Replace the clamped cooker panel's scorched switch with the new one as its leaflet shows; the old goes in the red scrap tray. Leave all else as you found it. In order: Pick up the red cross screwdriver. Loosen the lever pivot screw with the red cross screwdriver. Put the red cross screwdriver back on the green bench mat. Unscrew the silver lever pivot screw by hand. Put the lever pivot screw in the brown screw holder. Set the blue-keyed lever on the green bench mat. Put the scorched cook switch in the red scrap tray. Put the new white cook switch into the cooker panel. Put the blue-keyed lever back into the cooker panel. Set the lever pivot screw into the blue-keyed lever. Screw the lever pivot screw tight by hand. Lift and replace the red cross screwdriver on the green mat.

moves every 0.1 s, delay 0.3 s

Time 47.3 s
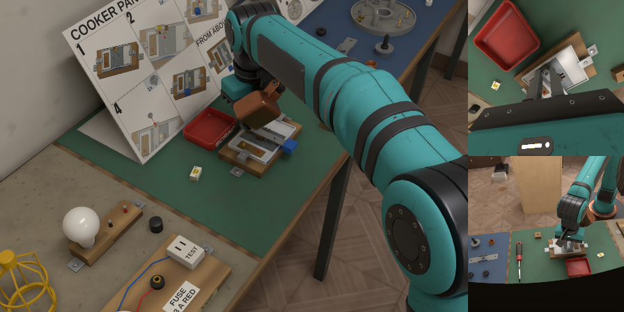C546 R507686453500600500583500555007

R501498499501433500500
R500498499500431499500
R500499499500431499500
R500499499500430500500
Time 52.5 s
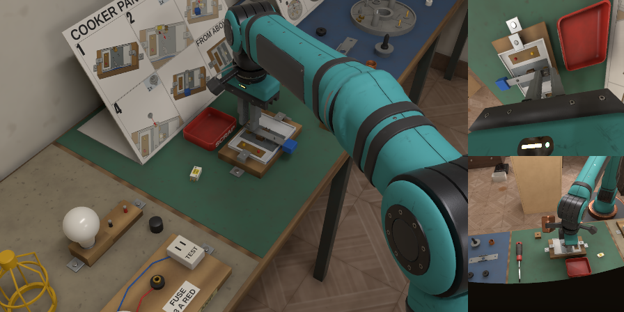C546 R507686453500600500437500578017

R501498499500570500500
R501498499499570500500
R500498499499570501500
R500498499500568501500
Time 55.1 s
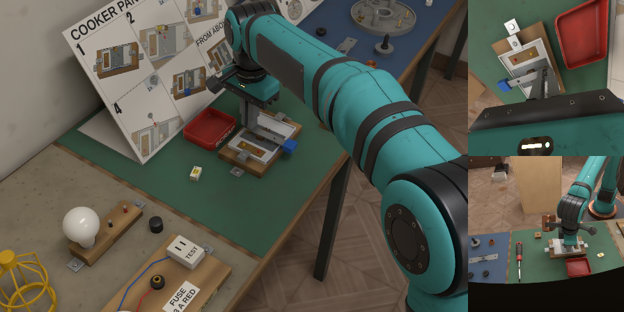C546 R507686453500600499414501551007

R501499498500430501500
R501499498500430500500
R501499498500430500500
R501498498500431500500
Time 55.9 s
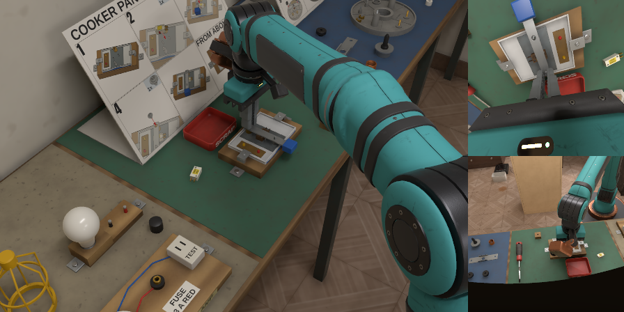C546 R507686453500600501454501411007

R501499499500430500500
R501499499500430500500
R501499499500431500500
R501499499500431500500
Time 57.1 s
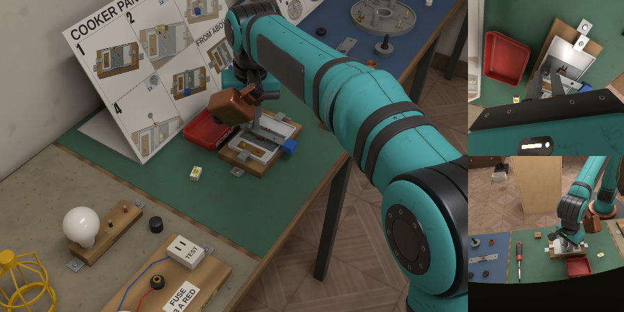C546 R507686453500600500600500509017

R500498499500569500500
R501498499500570500500
R501498499500569500500
R501498499500569500500
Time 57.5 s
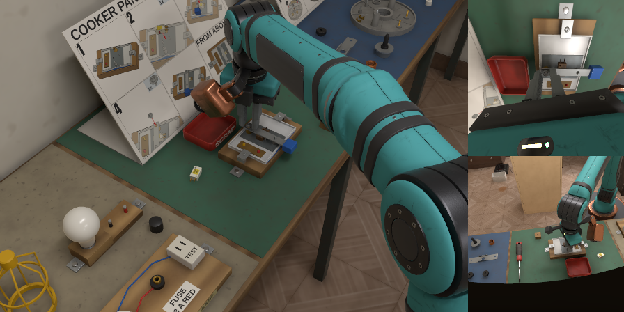C546 R507686453500600500584500446017

R501498498501569500500
R501498498501570500500
R501498498501570500500
R500499499500570500500
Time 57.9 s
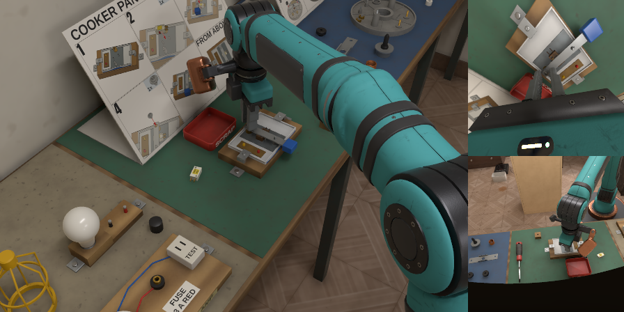C546 R507686453500600499519499402017

R500499499500570500500
R500499499500569500500
R501498499501569500500
R501498499501569500500
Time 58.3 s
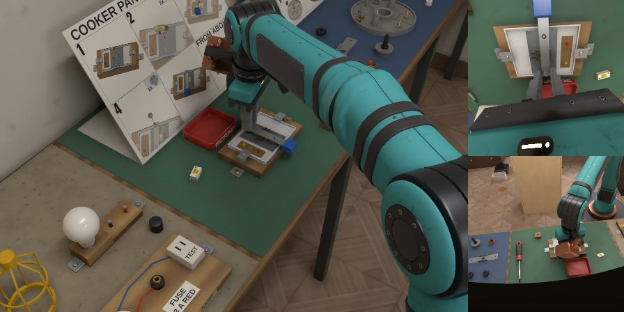C546 R507686453500600499441499419017

R501498499501570500500
R501498499500570500500
R501498499500570500500
R500499499500569500500
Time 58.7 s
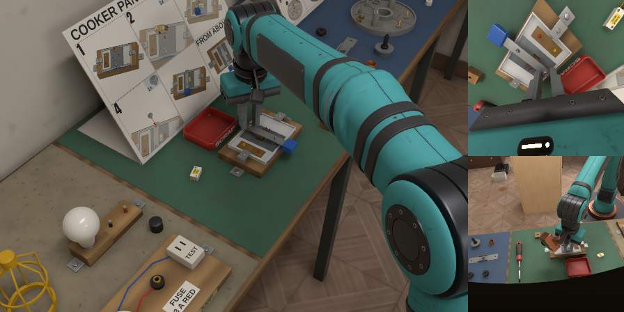C546 R507686453500600500401500487017

R500499499500569500500
R500499499500569500500
R501498499499570500500
R501498499499570500500
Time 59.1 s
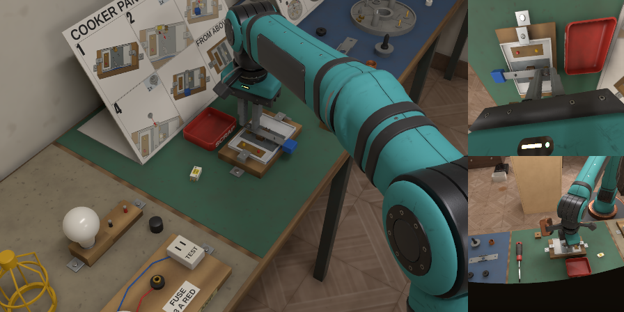C546 R507686453500600500422499563017

R501498499499570500500
R501498499500570500500
R500498499500569500500
R500498499500569500500
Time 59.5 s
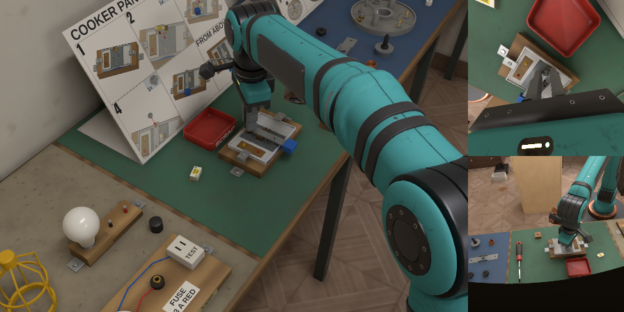C546 R507686453500600500493500600017

R500499500500568500483
R501499500500551500500
hold
R501499499500492501500
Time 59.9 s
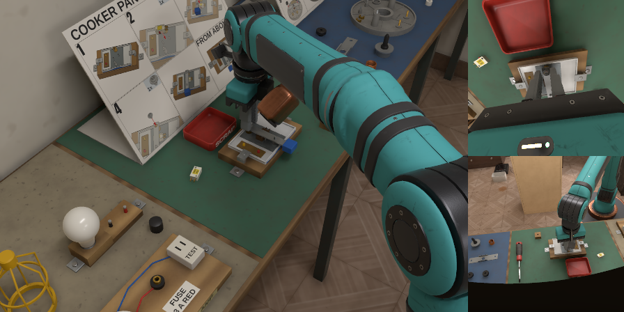C546 R507686453500600500567500574013

R501499499500462501500
R501498499500442500500
R501498499500433500500
R501498499500431499500
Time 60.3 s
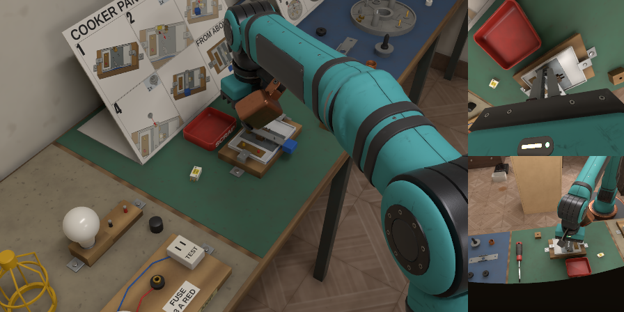C546 R507686453500600500573500568007

R501498498500430500500
R501498498501430500500
R501498499501430500500
R501498499501431500500
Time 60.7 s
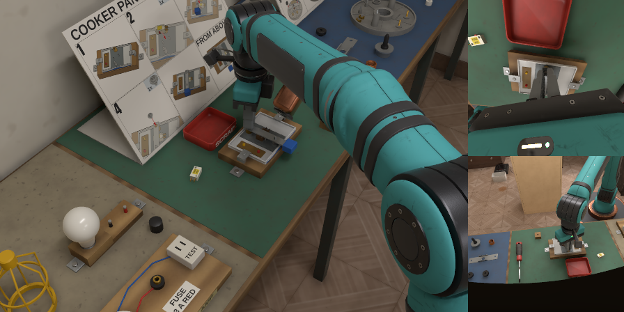C546 R507686453500600499502501600007

R501499499501431500500
R501499499501431500500
R501499499501430500500
R501499499500430500500
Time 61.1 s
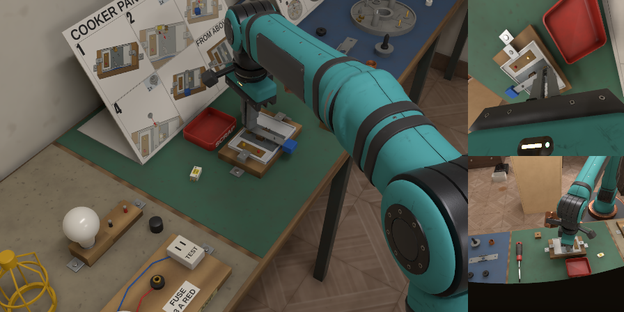C546 R507686453500600500429500570007

R501499499500430500500
R501499499500430500500
R501499499501430501500
R500499499500430501500
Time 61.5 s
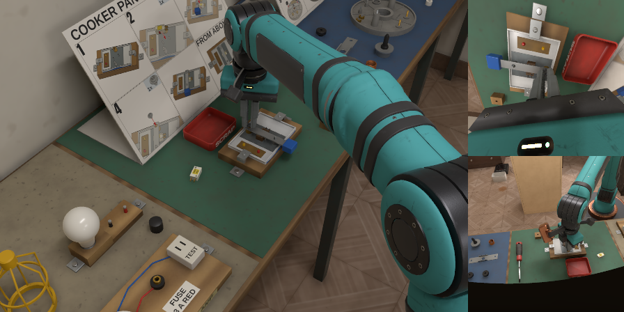C546 R507686453500600500400500496007

R501498499500430501500
R501498499500431500500
R501498499500431500500
R501497499500431500500
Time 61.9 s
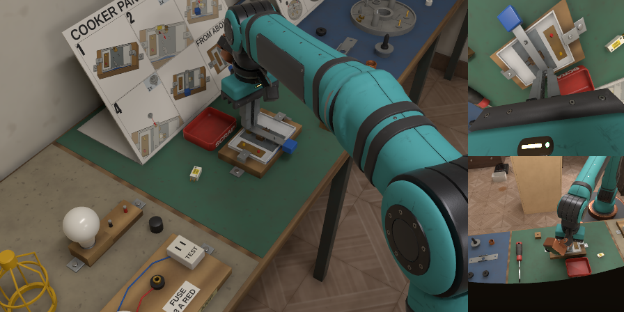C546 R507686453500600500435500424007

R501497499500430500500
R501496499500430500500
R501496499500431500500
R501496499500445500500
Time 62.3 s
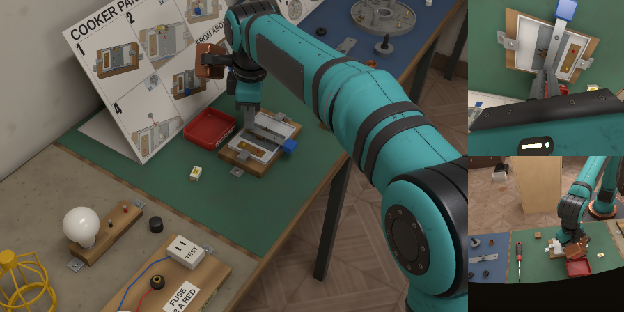C546 R507686453500600500510500400007

R501496499500467500500
R501496499500486500500
hold
hold
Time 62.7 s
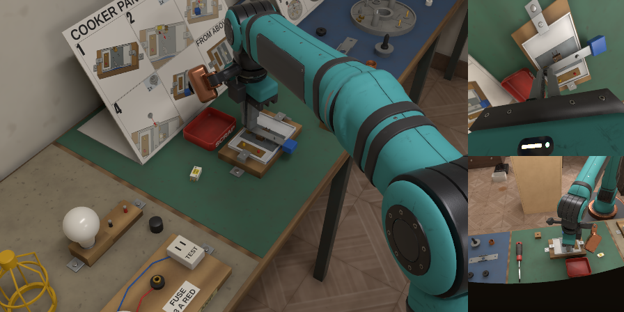C546 R507686453500600500569501428007

hold
R501496499500478500500
R501496499500455500500
R501496499500437500500
R501496499500433499500
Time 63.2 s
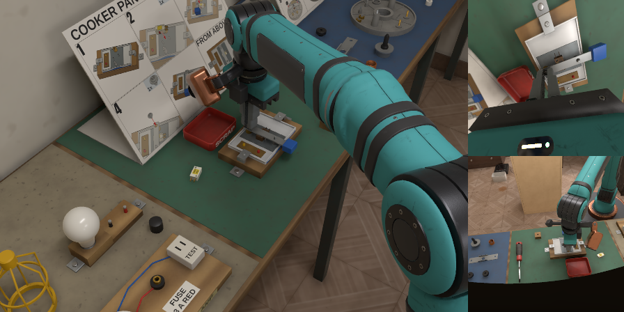C546 R507686453500600500572500431007

R501496499500445499500
R501496499500467499500
R501496499500486500500
hold
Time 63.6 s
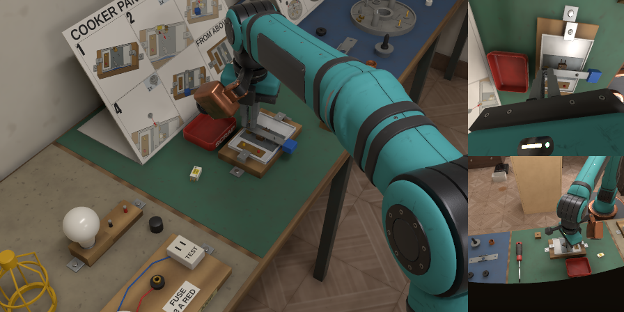C546 R507686453500600500600500492007

hold
hold
R500497498500501500500
R501495498500504500500
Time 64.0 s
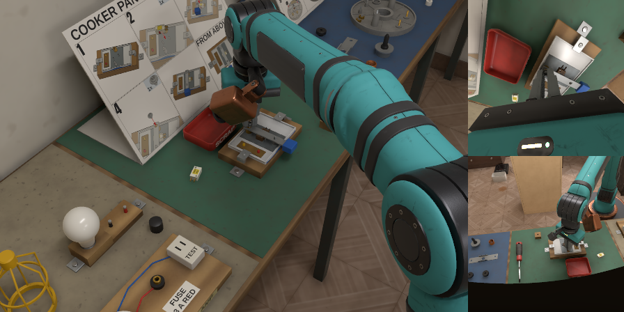C546 R507685453500600500599500512007

R504490499500513500500
R509487501500523500500
R519486504500537500500
R529488507500549500500
R540491510500558500500
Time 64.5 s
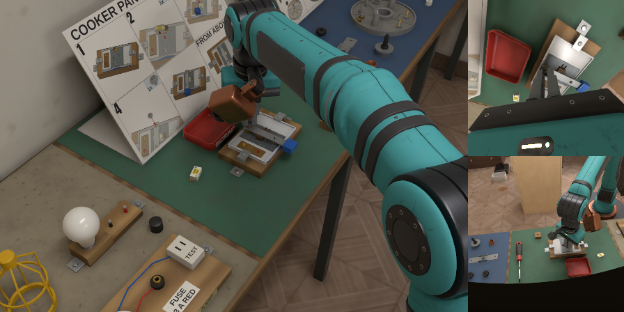C546 R508683453500600500600500504007

R547495511501562500500
R552497512501563500500
R554498513501564500500
R554498513500564500500
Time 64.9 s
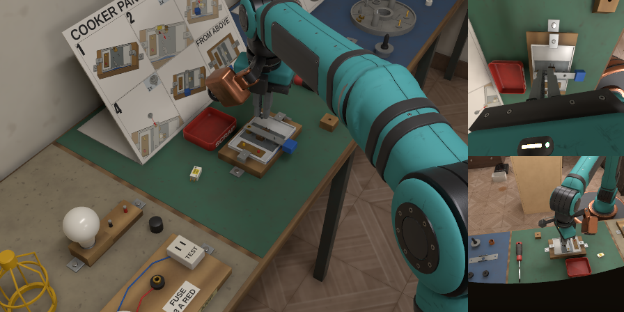C546 R517680456500600499586500449007

R554499513500564500500
R551502512500562500500
R546505511500559499500
R536510508500551499500
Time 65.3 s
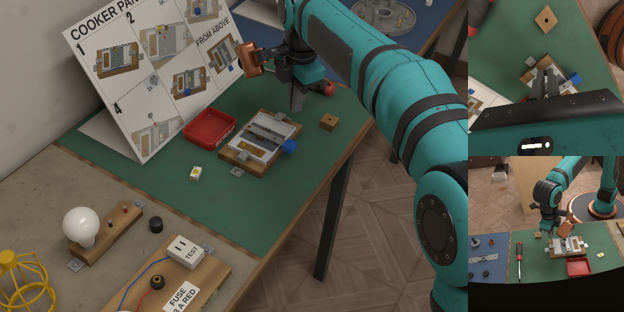C546 R535680460499600500529500404007

R526515506500542499500
R515515502501529499500
R507513500501519500500
R502508499
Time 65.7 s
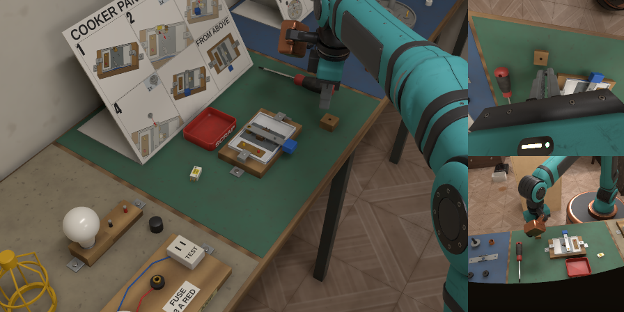C546 R550682464499600499464499407007

R500503499500504500500
hold
hold
hold
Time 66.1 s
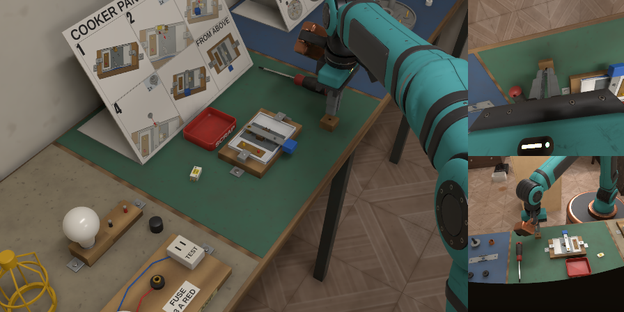C546 R552687464500600500444500417007

hold
R500501499
R499503499
R499505499
R499505499
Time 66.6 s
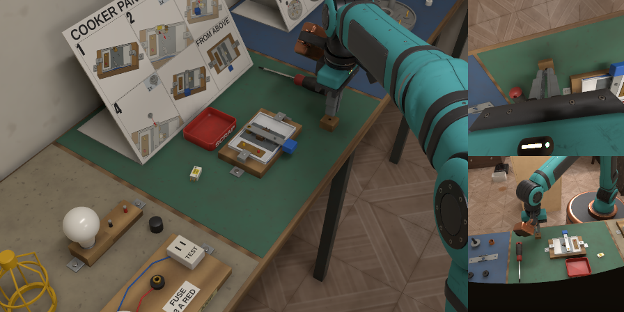C546 R552687464500600500443500417007

R500505498
R500505498
R501505499
R501505499
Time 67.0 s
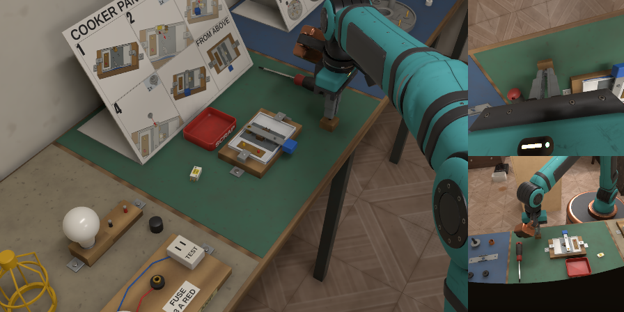C546 R552689464500600500444500417007

hold
hold
hold
hold
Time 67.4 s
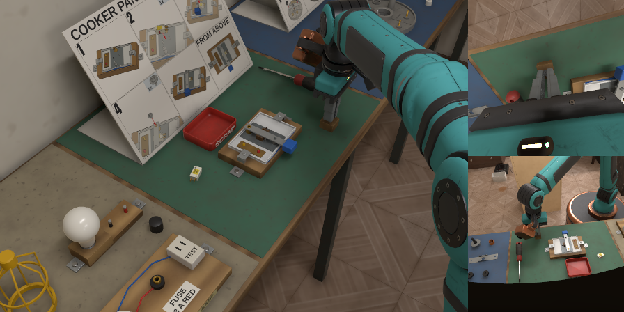C546 R552691464500600500444500417007

R500499499500500500511
hold
hold
hold
R501498499
